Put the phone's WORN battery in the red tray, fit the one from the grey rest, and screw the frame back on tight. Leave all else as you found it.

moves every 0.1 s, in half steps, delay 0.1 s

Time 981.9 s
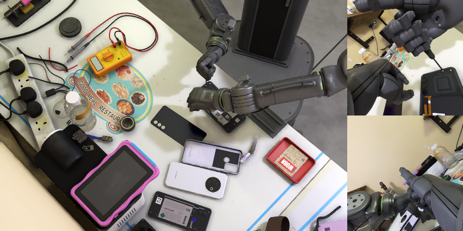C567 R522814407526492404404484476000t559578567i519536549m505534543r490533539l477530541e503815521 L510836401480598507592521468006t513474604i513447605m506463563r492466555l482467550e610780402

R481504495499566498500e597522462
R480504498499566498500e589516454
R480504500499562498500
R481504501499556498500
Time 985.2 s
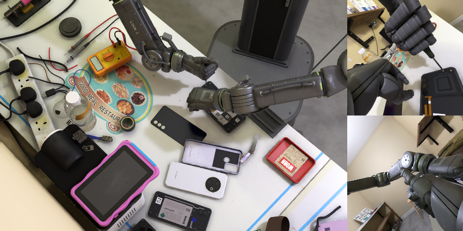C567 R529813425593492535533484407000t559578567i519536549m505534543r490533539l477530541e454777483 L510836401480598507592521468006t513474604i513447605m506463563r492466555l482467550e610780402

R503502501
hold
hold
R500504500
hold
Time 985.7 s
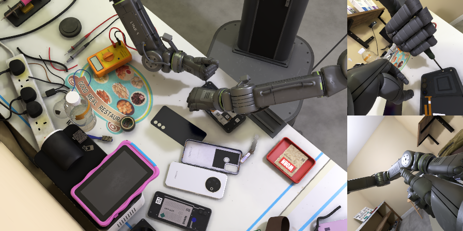C567 R529813425593492535534484407000t559578567i519536549m505534543r490533539l477530541e454777483 L510836401480598507592521468006t513474604i513447605m506463563r492466555l482467550e610780402

R501506497502508499500
R504506494502520499500
R505504491501532497500
R506504489501538497500
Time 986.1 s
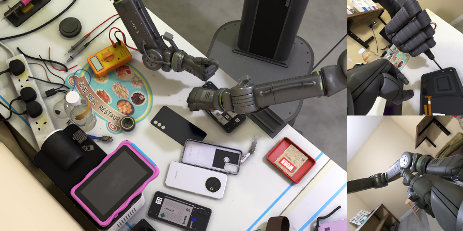C567 R529814424596493526525484405000t559578567i519536549m505534543r490533539l477530541e454778485 L510836401480598507592521468006t513474604i513447605m506463563r492466555l482467550e610780402

R505504487501544497500
R505504485501546497500
R505504485501548497500
R503504486501548497500
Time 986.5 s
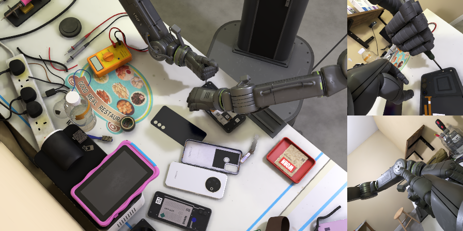C567 R530813420600492501499484401000t559578567i519536549m505534543r490533539l477530541e454781494 L510836401480598507592521468006t513474604i513447605m506463563r492466555l482467550e610780402

R503504486502548499500
R501504487499548498500
R501504487499548498500
R499504487499548498500
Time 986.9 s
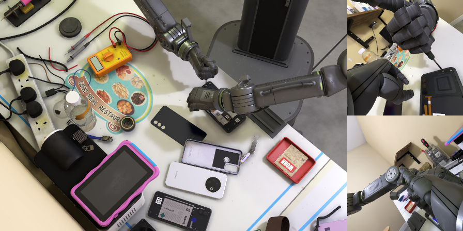C567 R530813417596492473472484405000t559578567i519536549m505534543r490533539l477530541e458787503 L510836401480598507592521468006t513474604i513447605m506463563r492466555l482467550e610780402

R498504486501548497500e545552550
R496504486501550497500e554556551
R496504484501554497500e568562554
R494504485499558498500
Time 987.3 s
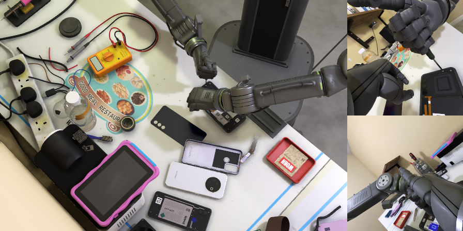C567 R529813413584492447446484417000t559578567i519536549m505534543r490533539l477530541e466796512 L510836401480598507592521468006t513474604i513447605m506463563r492466555l482467550e610780402

R491504484499560498500
R489504485499564498500
R486504486501566497500
R484504487501566497500
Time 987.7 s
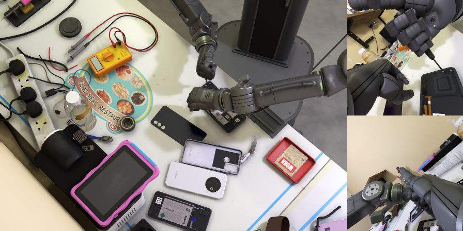C567 R526813409560492421421484442000t559578567i519536549m505534543r490533539l477530541e483807520 L510836401480598507592521468006t513474604i513447605m506463563r492466555l482467550e610780402

R482504488501566497500
R483504490499566498500
R482504493499566498500
R481504495500566500500e609528476
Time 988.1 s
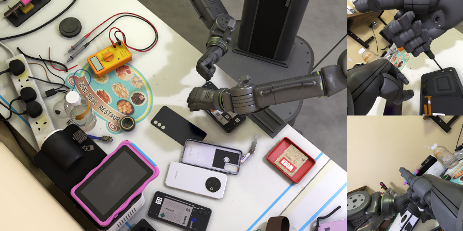C567 R522814407526492404404484475000t559578567i519536549m505534543r490533539l477530541e503815521 L510836401480598507592521468006t513474604i513447605m506463563r492466555l482467550e610780402

R481504495499566498500e605522465
R480504498499566498500e600516458
R480504500499562498500
R484504503499556498500
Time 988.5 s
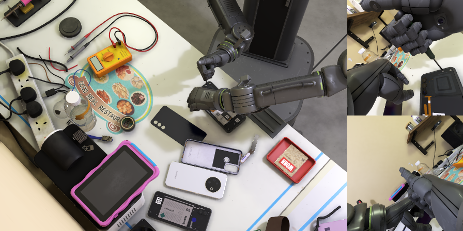C567 R517814406489492401402484512000t559578567i519536549m505534543r490533539l477530541e520818515 L510836401480598507592521468006t513474604i513447605m506463563r492466555l482467550e610780402

R486504504499548498500
R489504505500538500500e537500459
R493500503498524501500e515500470
R496494502e505500481
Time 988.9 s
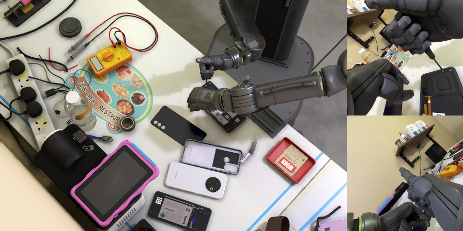C567 R514814406466493406408484535000t559578567i519536549m505534544r490533539l477530541e528818508 L510836401480598507592521468006t513474604i513447605m506463563r492466555l482467550e610780402

R498490501e503500492
R499488503499502498500e502500495
hold
hold
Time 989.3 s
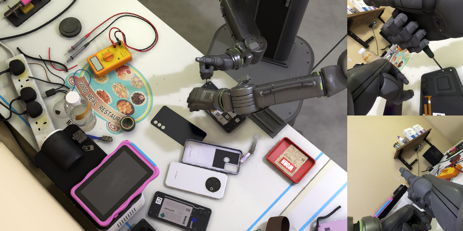C567 R514812406464492407408484537000t559578567i519536549m505534543r490533539l477530541e528818508 L510836401480598507592521468006t513474604i513447605m506463563r492466555l482467550e610780402

hold
hold
R513496501498458501500
R529496501498414501500
R538496508500382500500
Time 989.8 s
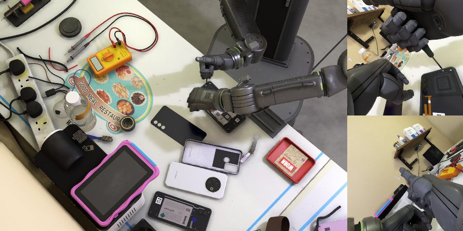C567 R515812405475492403405484526000t559578567i519536549m505534543r490533539l477530541e521818513 L511836401480598507592521468006t513474604i513447605m506463563r492466555l482467550e610780402

R542498517500372500500e296456562
R543498525500370500500e279432527
R541500531500370500500e276406488
R533500536501368502500e281380444
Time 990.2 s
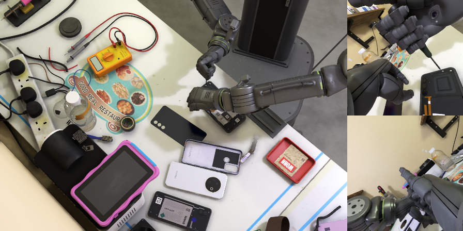C567 R525811408546490412412484455000t559578567i519536549m505534543r490533539l477530541e486809520 L510836401480598507592521468006t513474604i513447605m506463563r492466555l482467550e610780402

R521504541502370504500e302360401
R508506544503370503500
R498508546504370505500
R490508548502368506500
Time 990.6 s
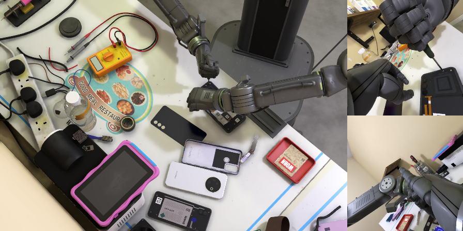C567 R531811416594489468467482407000t559578567i519536549m505534543r490533539l477530541e457786501 L510836401480598507592521468006t513474604i513447605m506463563r492466555l482467550e610780402

R485510547503374507500
R487510536505408507500
R491508521505448507500
hold
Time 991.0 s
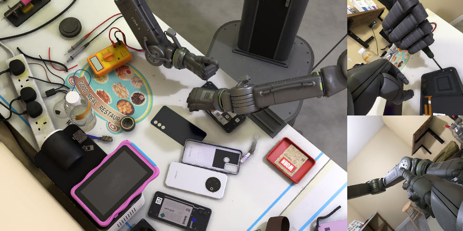C567 R529812424595491530529484406000t559578567i519536549m505534543r490533539l477530541e454777484 L510836401480598507592521468006t513474604i513447605m506463563r492466555l482467550e610780402

R502504504
hold
R503504501
hold
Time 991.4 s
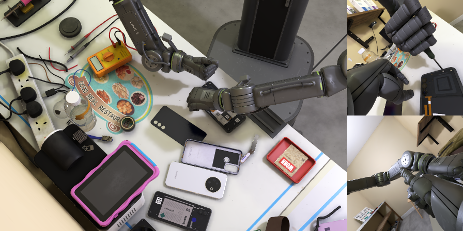C567 R529813425593492535534485407000t559578567i519536549m505534543r490533539l477530541e454777483 L510836401480598507592521468006t513474604i513447605m506463563r492466555l482467550e610780402

hold
R501496502
R501494502
R502492499
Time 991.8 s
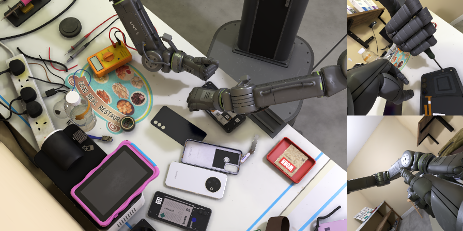C567 R529813425593492535534485407000t559578567i519536549m505534543r490533539l477530541e454777483 L510836401480598507592521468006t513474604i513447605m506463563r492466555l482467550e610780402

R503492501
hold
R503498501
hold
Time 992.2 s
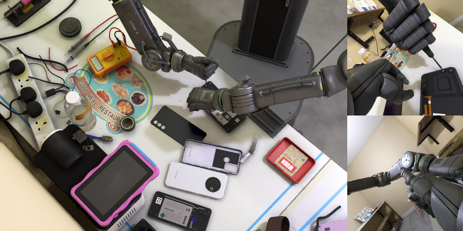C567 R529812425593492535534485407000t559578567i519536549m505534543r490533539l477530541e454776483 L510836401480598507592521468006t513474604i513447605m506463563r492466555l482467550e610780402

R502502499
R503504501
R503504501
R503504501
hold
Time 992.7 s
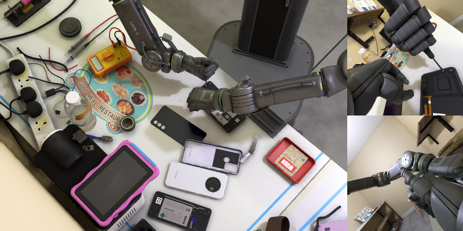C567 R529813425593492535534485407000t559578567i519536549m505534543r490533539l477530541e454777483 L510836401480598507592521468006t513474604i513447605m506463563r492466555l482467550e610780402

R501502502
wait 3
R500504500
R500506500500502500500
R501506497500510500500
R502506495500520500500
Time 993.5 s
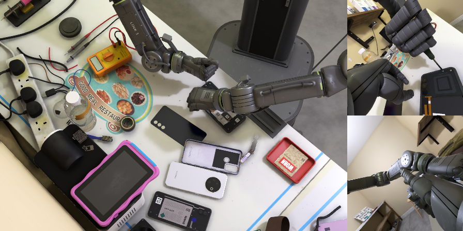C567 R529814425593493535533484407000t559578567i519536549m505534544r490533539l477530541e454777483 L510836401480598507592521468006t513474604i513447605m506463563r492466555l482467550e610780402

R505504491501530497500
R506504489501538497500
R505504487501544497500
R505504485502546499500
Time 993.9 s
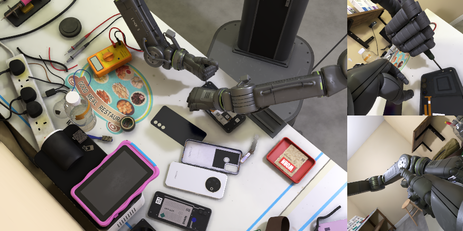C567 R529814423598493518516484403000t559578567i519536549m505534544r490533539l477530541e454779489 L510836401480598507592521468006t513474604i513447605m506463563r492466555l482467550e610780402

R505504485501548497500
R503504486501548497500
R501504487501548497500
R501504487499546498500
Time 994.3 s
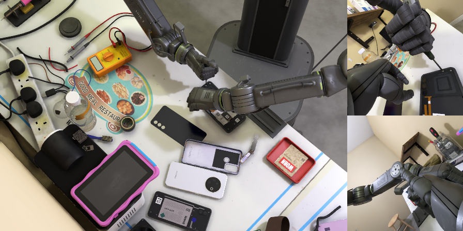C567 R530814419599492490489484402000t559578567i519536549m505534543r490533539l477530541e456784498 L510836401480598507592521468006t513474604i513447605m506463563r492466555l482467550e610780402

R501504487500548500500
R501504487502548499500
R498504486501550497500e546552552
R496504486501550497500e557556552
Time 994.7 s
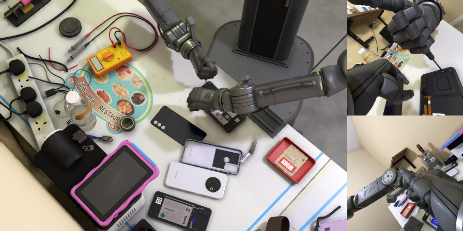C567 R530814415593493463463484409000t559578567i519536549m505534543r490533539l477530541e461792508 L510836401480598507592521468006t513474604i513447605m506463563r492466555l482467550e610780402

R494504485499554498500e571562555
R494504485499558498500e585566558
R492502486499560498500e600568553
R489504485501564497500e611566547
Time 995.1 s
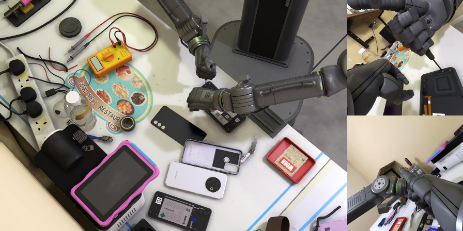C567 R528814412577492436436483425000t559578567i519536549m505534543r490533539l477530541e474802517 L510836401480598507592521468006t513474604i513447605m506463563r492466555l482467550e610780402

R486504486501566497500
R486504486501566497500
R485504489501566497500
R483504490501566497500
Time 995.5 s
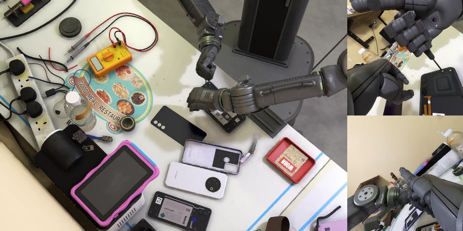C567 R525814408548492413413484453000t559578567i519536549m505534543r490533539l477530541e494811522 L510836401480598507592521468006t513474604i513447605m506463563r492466555l482467550e610780402

R482504493499566498500
R481504495499566498500e609528476
R481504497499566498500e595522462
R480504498499566498500e589516454
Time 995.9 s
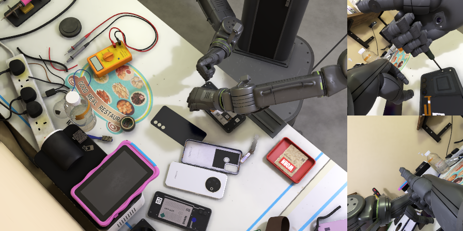C567 R520814406512492401402484489000t559578567i519536549m505534544r490533539l477530541e512817518 L510836401480598507592521468006t513474604i513447605m506463563r492466555l482467550e610780402

R482504499499562498500e586512451
R483504501499556498500e579506451
R486504504499548498500e562504457
R489502505499538498500e539502460
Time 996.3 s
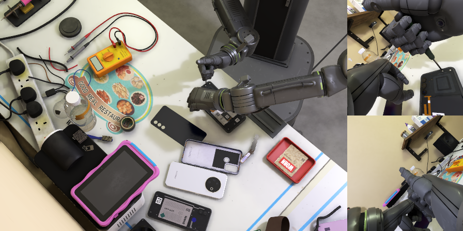C567 R515814406477493403404484524000t559578567i519536549m505534544r490533539l477530541e525818511 L510836401480598507592521468006t513474604i513447605m506463563r492466555l482467550e610780402

R493498503497524499500e520502470
R496494502e507500482
R499490503e503500492
R501488502e502500495
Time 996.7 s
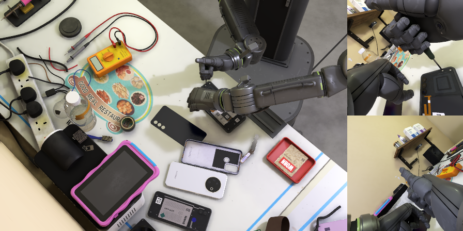C567 R514813406464492407408484536000t559578567i519536549m505534543r490533539l477530541e527818507 L510836401480598507592521468006t513474604i513447605m506463563r492466555l482467550e610780402

R501490502e501500497
Re501500497
hold
hold
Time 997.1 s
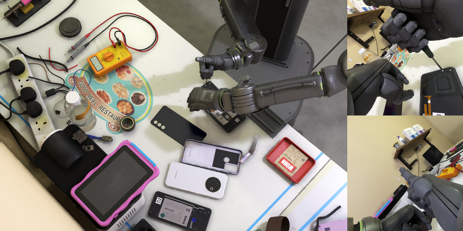C567 R514812406464492407408485537000t559578567i519536549m505534543r490533539l477530541e527818507 L510836401480598507592521468006t513474604i513447605m506463563r492466555l482467550e610780402

R513496501500458500500e458498544
R529496503500416500500e408492580
R539496510500384500500
R544496516500374500500
